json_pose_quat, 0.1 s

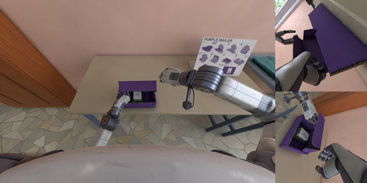R 466 -168 1017, 55 -23 -80, 39 92 0, 22, tips 15 28 124, 21 65 125, 4 65 125, -13 66 121, -28 68 109. L 488 106 911, 96 29 2, -28 94 -17, 0, tips 15 -33 124, 21 -45 123, 4 -49 125, -12 -52 120, -28 -49 109. Base. Head 0 54. Camera 122 0 1402, 58 0 -81, 0 -100 0
{"right": {"position": [0.466, -0.168, 1.017], "rotation": [0.309, 0.191, 0.930, -0.061], "gripper": 0.022, "thumb": [0.015, 0.028, 0.124], "index": [0.021, 0.065, 0.125], "middle": [0.004, 0.065, 0.125], "ring": [-0.013, 0.066, 0.121], "little": [-0.028, 0.068, 0.109]}, "left": {"position": [0.488, 0.106, 0.911], "rotation": [0.711, -0.161, 0.683, 0.045], "gripper": 0.000, "thumb": [0.015, -0.033, 0.124], "index": [0.021, -0.045, 0.123], "middle": [0.004, -0.049, 0.125], "ring": [-0.012, -0.052, 0.120], "little": [-0.028, -0.049, 0.109]}, "base": [0.000, 0.000, 0.000], "head": [0.000, 0.948]}

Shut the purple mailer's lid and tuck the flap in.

{"right": {"position": [0.469, -0.159, 1.027], "rotation": [0.252, 0.235, 0.936, -0.064], "middle": [0.003, 0.066, 0.125], "ring": [-0.013, 0.065, 0.121]}, "left": {"position": [0.489, 0.106, 0.909], "rotation": [0.709, -0.162, 0.685, 0.042], "thumb": [0.021, -0.049, 0.119], "index": [0.020, -0.038, 0.119], "middle": [0.005, -0.045, 0.123], "ring": [-0.012, -0.051, 0.120], "little": [-0.027, -0.047, 0.108]}, "head": [-0.003, 0.947]}
